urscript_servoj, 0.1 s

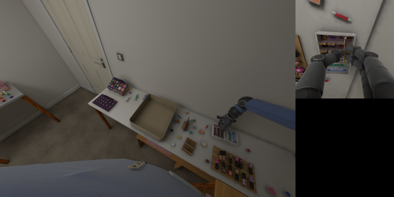R joints 72 54 -103 86 -64 -16 127, 737 -507 76, 3 -12 -99, 99 -10 4, 0, tips 0 -11 176, 15 10 178, -15 10 178. Torso joints 935. Base. Camera 131 16 967, 61 22 -76, 33 -95 -1
servoj([1.2538, 0.9383, -1.7915, 1.4946, -1.1203, -0.2783, 2.2211])
rq_move(255)
set_thumb([0.000, -0.011, 0.176])
set_index([0.015, 0.010, 0.178])
set_middle([-0.015, 0.010, 0.178])
set_torso([0.935])
set_base([0.000, 0.000, 0.0000])

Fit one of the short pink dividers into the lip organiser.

servoj([1.2623, 0.9368, -1.8124, 1.5016, -1.1029, -0.2850, 2.2300])
set_thumb([0.000, -0.001, 0.171])
set_index([0.015, 0.002, 0.174])
set_middle([-0.015, 0.002, 0.174])
set_base([0.000, 0.000, 0.0002])
